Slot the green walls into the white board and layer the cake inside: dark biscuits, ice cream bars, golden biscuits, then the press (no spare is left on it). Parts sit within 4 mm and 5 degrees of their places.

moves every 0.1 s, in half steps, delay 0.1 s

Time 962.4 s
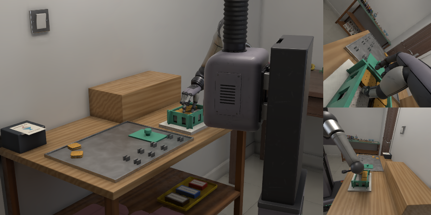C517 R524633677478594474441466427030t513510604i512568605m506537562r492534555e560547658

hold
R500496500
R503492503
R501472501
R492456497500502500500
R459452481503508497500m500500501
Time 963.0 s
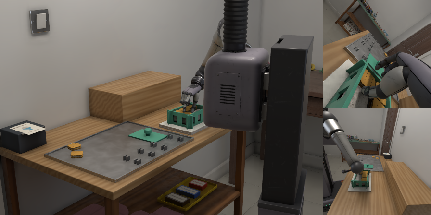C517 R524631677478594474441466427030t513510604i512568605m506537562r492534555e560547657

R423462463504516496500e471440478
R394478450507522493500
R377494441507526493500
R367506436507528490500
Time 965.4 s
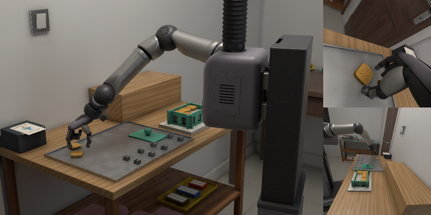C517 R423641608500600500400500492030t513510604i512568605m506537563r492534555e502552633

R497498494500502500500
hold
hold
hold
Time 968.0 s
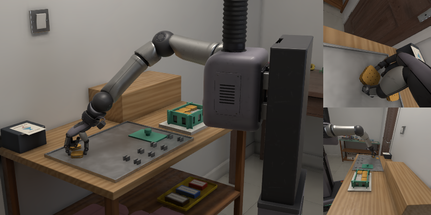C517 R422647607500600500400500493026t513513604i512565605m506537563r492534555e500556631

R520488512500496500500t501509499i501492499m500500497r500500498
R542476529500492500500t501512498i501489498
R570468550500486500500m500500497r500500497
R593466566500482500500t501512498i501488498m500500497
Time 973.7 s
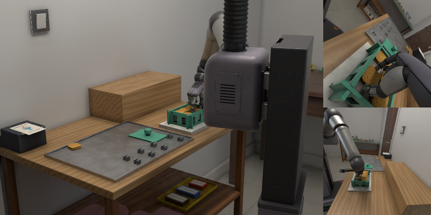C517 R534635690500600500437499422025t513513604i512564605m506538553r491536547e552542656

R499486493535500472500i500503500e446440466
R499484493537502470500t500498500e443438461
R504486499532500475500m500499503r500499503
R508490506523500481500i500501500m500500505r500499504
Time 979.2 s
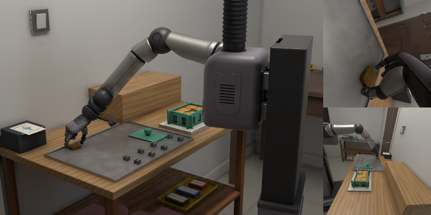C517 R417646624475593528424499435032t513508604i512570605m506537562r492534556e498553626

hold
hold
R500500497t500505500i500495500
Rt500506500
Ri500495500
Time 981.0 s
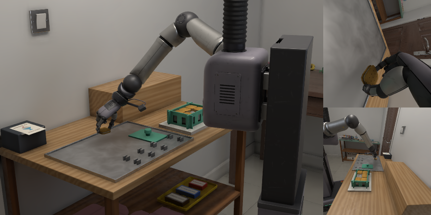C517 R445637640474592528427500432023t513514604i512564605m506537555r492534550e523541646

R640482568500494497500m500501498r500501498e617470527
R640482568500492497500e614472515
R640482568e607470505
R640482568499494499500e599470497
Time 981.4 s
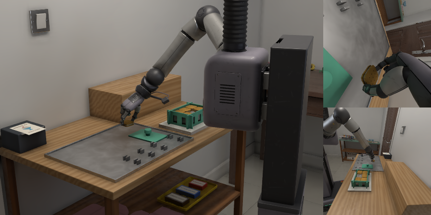C517 R467634651473592527429500429024t513514604i512564605m506537553r492535548e542536652

R640482568499494499500r500501499e591470491
R641482570501494499500e581472486
R641482572501494499500e565470482
R641482572501494499500e554472479
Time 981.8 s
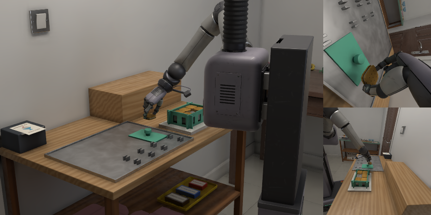C517 R488631662472593525432499427024t513514604i512564605m506538553r492536547e557532651

R640480574
R637482574500494497500
R633484572
R626488568500494497500e521500496
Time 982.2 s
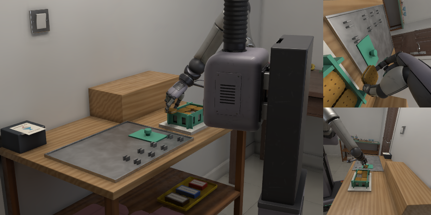C517 R509628673471592524434499425024t513514604i512564605m506538553r492536547e566529649

R609496556e506506503
R588504543501496499500e494510508
R557506528e491510508
hold
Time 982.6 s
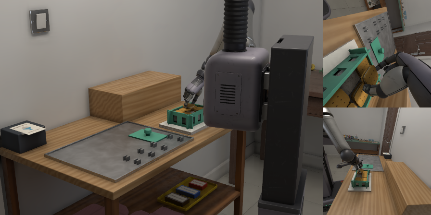C517 R527628683471593523436499423024t513514604i512564605m506538553r492536547e568529649

hold
hold
hold
hold
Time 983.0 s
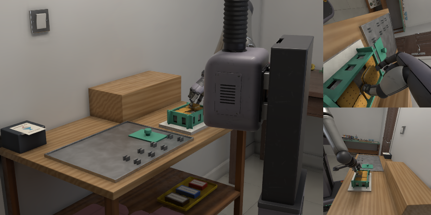C517 R531628685471593524437500423024t513514604i512564605m506538553r492536547e567530649

hold
R499504499500498500500
R497510500499496501500
R497516500
R497516500
R500516497
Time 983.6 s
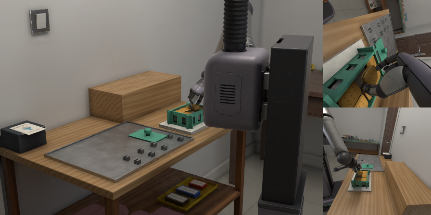C517 R531630685470593523438499422024t513514604i512564605m506538553r492536547e567531650

R502512496
R502508496
R502504496
hold
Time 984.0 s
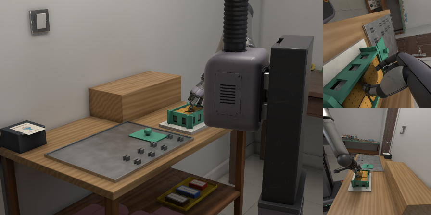C517 R531632685470593522438499421024t513514604i512564605m506538553r492536547e568533651

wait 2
Rt501509499i501492499
R499500499t500503500i500497500
Rt500499500i500501500
R499498499t500498500i500502500
R496482496499500499500t500497500i500503500
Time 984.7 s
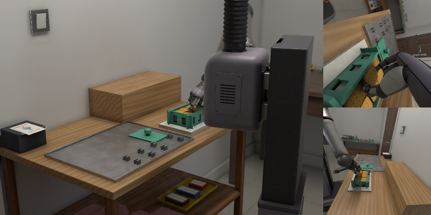C517 R531632685470593523438499421026t513513604i512565605m506538553r492536547e568533651

R486466488497500497500t500497500i500503500
R458464471495500491500
R428474450490498487500m500499504r500499504
R402488433486498483500t500499500i500501500m500500505r500498505
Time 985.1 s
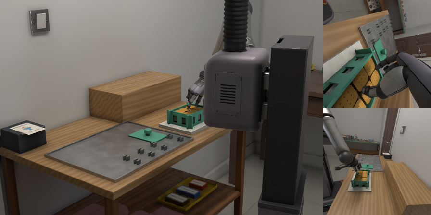C517 R528628683472594521438499422030t512510604i512568605m506538553r492536547e566530649

R389498424485498481500m500500505r500498506e420480491
R380504418485498478500m500500505r500499505
R377508415485498478500m500500504
R377510415485498478500m500499504r500500502
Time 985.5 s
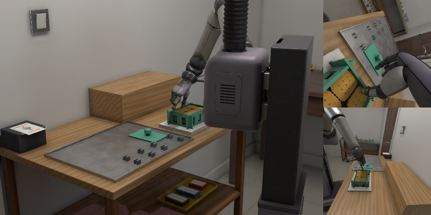C517 R511628671482597513439500421031t512509604i512569605m506537559r492534554e555526648

R380514415483498480500
R386520421483500480500r500500501
R393526425485500481500e399526484
R412536437489500486500e411532488
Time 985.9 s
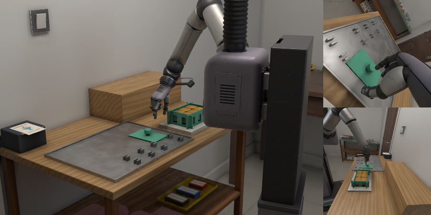C517 R491631657495600504439500421031t512509604i512569605m506536562r492534555e536528645

R435540452490498490500e429536493
R461532471
hold
hold
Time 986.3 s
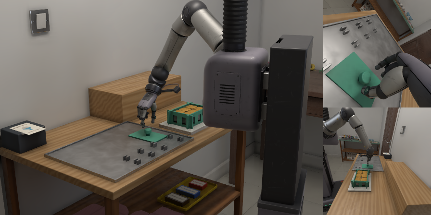C517 R483637651500600500440500420031t512509604i512569605m506536562r492534555e527532644

R499500496
hold
hold
R501510499t500504500i500496500
R503520497501502499500t501506500i501495500
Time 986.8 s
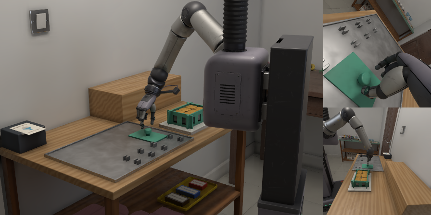C517 R483637651500600500440500420031t512509604i512569605m506536562r492534555e526533644

R503528497t500503500i500497500
R503526497t500506500i501494500m500500499
R501518499t500514498i501486498m500500498r500500498
Rt499500500i500501500m499500500r499500500
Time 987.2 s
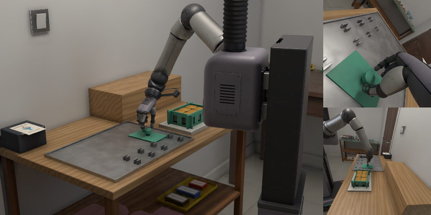C517 R483641651500600500439500421024t513514604i513564605m506536562r492534555e526535645

Rt500496500r500500501
Rt500492501i499508501m500500501r500500501
Rt501496500
Rt500499500
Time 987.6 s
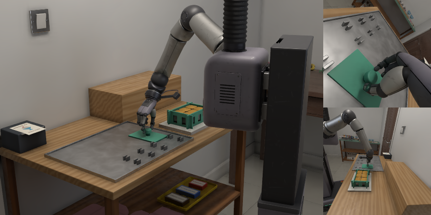C517 R483642651500600500439500421023t512515604i513564605m505536562r492534556e526536645

Rt500506500i500496500
R500500497i500495500
Ri500495500
Rt500504500i500494500
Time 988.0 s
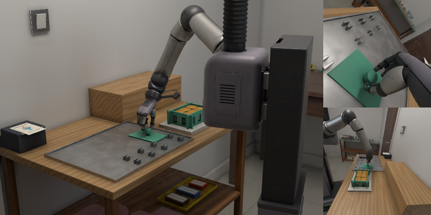C517 R483642651500600500439500421018t513518605i512562605m505536562r492534556e526536645

R501500499t500504500i500494500
Rt500504500i500494500
Rt500502500i500498500
Rt500507498i501492498r500500499
R500496497t501515496i503484495m500500498r500500497
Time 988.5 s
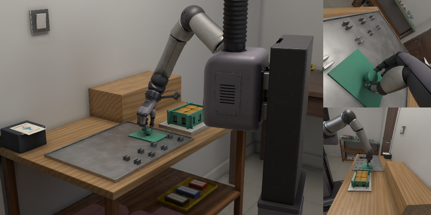C517 R483642651500600500439500421013t513521605i512557606m505536562r492534556e526536646

R501472499500502500500t502521493i504478492m500500497
R506444503500506500500
R514418512500516500500t502522493m500500497r500500498
R526408522500528500500t502521493i502479492m500500497r500500498e546430473
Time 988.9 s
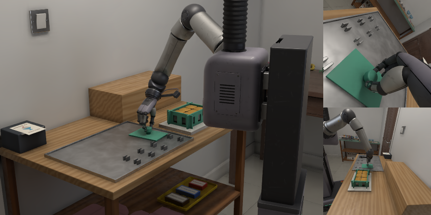C517 R483639651500600500439500421011t513522604i514555605m506536560r492534553e527534645

R536420529500538500500r500500498e553436477
R544438535500544500500t503521493m500500497r500500498e556450483
R547460538500548500500e555464491
R549476539500550500500m500500497r500500498e552474497
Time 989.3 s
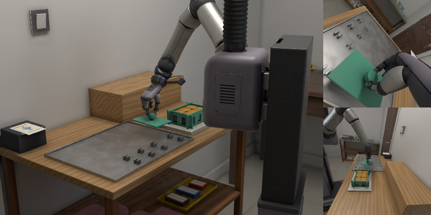C517 R488627655500600500426500433011t512522604i512555605m506536556r492534551e534524641

R547486541500552500500e550480500
R549490542500554500500e548486501
R549492542500554500500m500501499r500501498
R550494541500554500500
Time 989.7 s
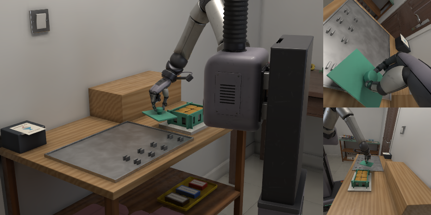C517 R496624662500600500410500456011t513522604i512555605m506536554r492534549e543520641

R550494541501552499500
R550496541501552499500
R549494542500552500500r500501500e526490492
R549494542500552500500e506488489
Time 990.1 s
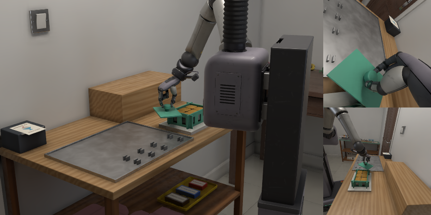C517 R503623669500600500401500483011t513522604i512555605m506537553r492535547e550519641

R549494542500552500500e489486486
R549494542501554499500e479486484
R550494541501554499500e471490484
R549494542501554499500e464492485
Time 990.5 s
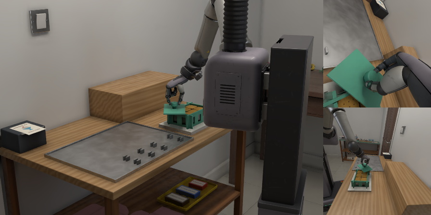C517 R511623676500600500401500512011t513522604i512555605m506537553r492536547e550517639

R550496541500552500500e461496488
R547496541500550500500e462500492
R546498539501548499500e465504495
R542500538501546499500e476506501
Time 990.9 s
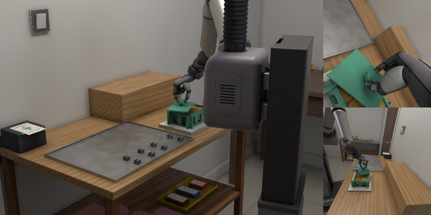C517 R519622683500600499408500539011t513522604i512555605m506537553r492536547e545516637

R536508532501540499500e490508507
R531514526500534500500e498512513
R521512516500522500500
hold
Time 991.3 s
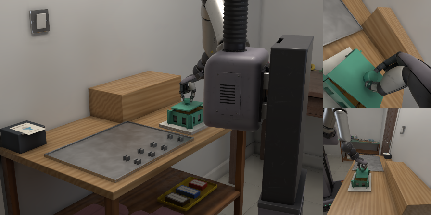C517 R524623688500600500419501559011t513522604i512555605m506537553r492536547e542517637

hold
hold
hold
hold
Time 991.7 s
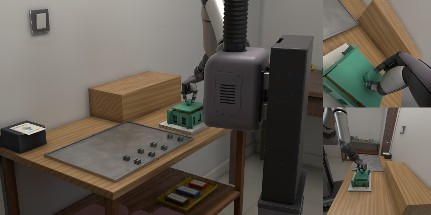C517 R526624690501600499423501563011t513522604i512555605m506537553r492536547e542517638

R501502499501504501500
R503504500501508501500
R503506500
R501508499
R500510497
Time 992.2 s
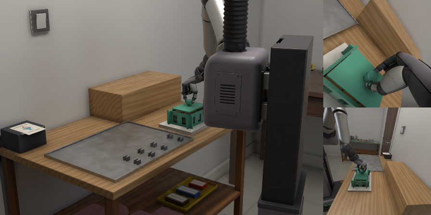C517 R526625690500600500424500565011t513522604i512555605m506537553r492536547e542518639

R500510497500502500500
R500510497
R499508499
R499506499
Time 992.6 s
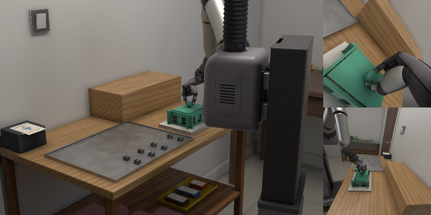C517 R526627690500600500425500566011t513522604i512555605m506537553r492536547e542519640

R499504499
hold
hold
hold
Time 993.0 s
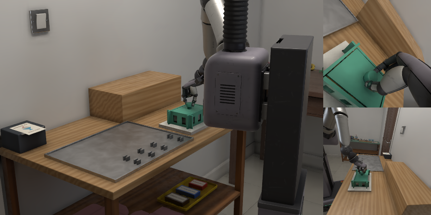C517 R526628690500600500425500567011t513522604i512555605m506537553r492536547e542520640

R500500497t502511497i502489497
R500502497t500499500i500499500
Rt500498500i500501500
R501496499t500497500i500503500
R501472499t500497500i500503500
R501440499t500493500i500508500m500500502r500499502
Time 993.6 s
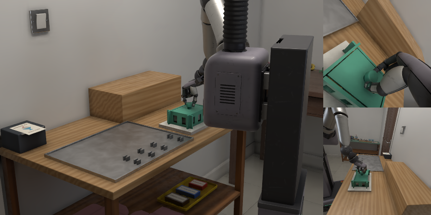C517 R526628690500600500425500566016t513520604i512558605m506537553r492536547e542520640

R499406499t500486500i500515500m500500505r500499504e477452439
R500386497t500485500i500516500r500498505e465448423
R499386496i500511500m500500505r500499505e462454423
R499398496m500500505r500499504
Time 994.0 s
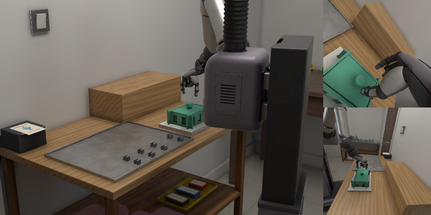C517 R526614690500600500425500566036t513506605i512574606m506537557r492534551e540513633

R500430497r500500503
hold
Rr500500501
hold
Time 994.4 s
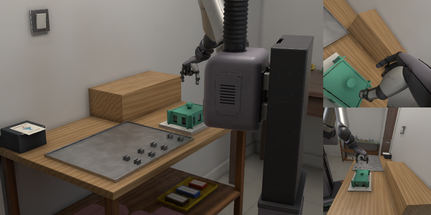C517 R526604690500600500425500566041t513503604i512576606m506537562r492534555e537509624

hold
hold
hold
hold
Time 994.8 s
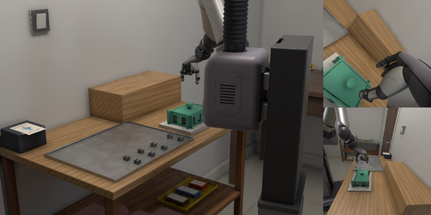C517 R526604690500600500425500566041t513503604i512576606m506537562r492534555e537508624

hold
hold
hold
hold
